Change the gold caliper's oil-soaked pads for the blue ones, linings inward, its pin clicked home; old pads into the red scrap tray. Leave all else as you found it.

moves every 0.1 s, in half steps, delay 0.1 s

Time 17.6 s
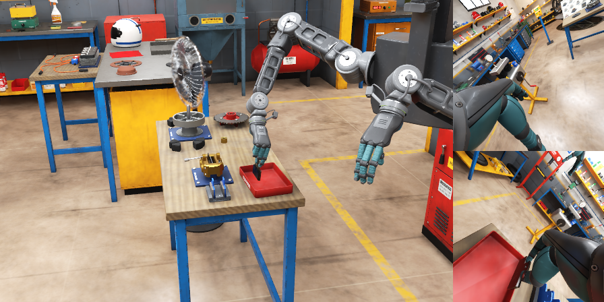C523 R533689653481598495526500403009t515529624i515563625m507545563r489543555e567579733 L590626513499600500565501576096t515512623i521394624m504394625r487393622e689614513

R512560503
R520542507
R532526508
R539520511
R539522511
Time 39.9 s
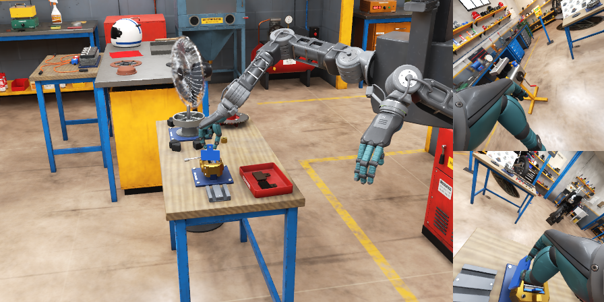C523 R487671662500600500402500521009t515530624i516564625m506546562r489543556e559591729 L590626513500600500565501576096t515512623i521394624m504394625r487393622e689614513

R497500522501538502500
R497500522500538500500
R499500521500538500500
R499500521502538499500
R497500522502538499500
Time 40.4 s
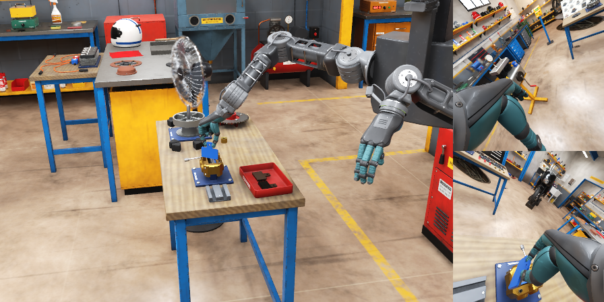C523 R486671668500600500416500554009t515530624i516564625m506546562r489543556e556593727 L590626513500600500565501576096t515512623i521394624m504394625r487393622e689614513

R496500521500538500500
R497498520500538500500
R499500521500538500500
R499500521502538499500
R497500522503538500500
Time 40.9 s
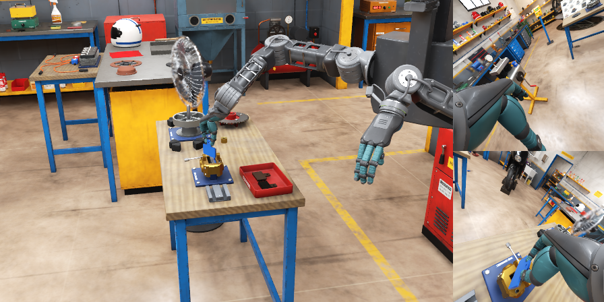C523 R485671674500600500440500580009t515530624i516564625m506546562r489543556e553596724 L590626513500600500565501576096t515512623i521394624m504394625r487393622e689614513

R497498520501538502500
R497498522500538500500
R497500522500538500500
R497500522500538500500
R497500520500536500500
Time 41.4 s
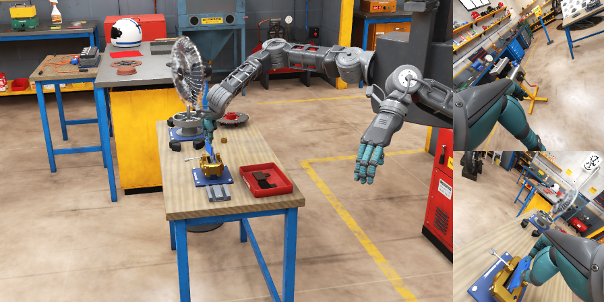C523 R484671680500600500471500596009t515530624i516564625m506546562r489543556e551599721 L590626513500600500565501576096t515512623i521394624m504394625r487393622e689614513

R499500511502524499500
hold
hold
hold
R494518499501500494500
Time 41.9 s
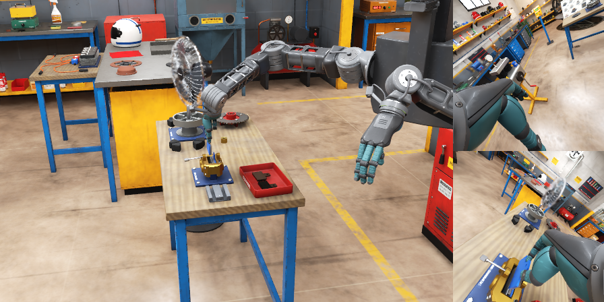C523 R484671682500600500482500598009t515530624i516564625m506546562r489543556e550600720 L590626513500600500565501576096t515512623i521394624m504394625r487393622e689614513

R492536499500502490500
R494540499500502493500
R498536501500500497500
R500532503
R498532501
